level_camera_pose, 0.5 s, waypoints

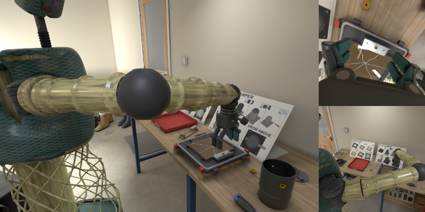R 279 449 724, 0 100 0, -84 0 -55, 104. Base. Camera 568, -2 33 94, 100 6 0
R570612431500600500416500445104 B500500500

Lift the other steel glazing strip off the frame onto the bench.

R568613428500600500410500457104
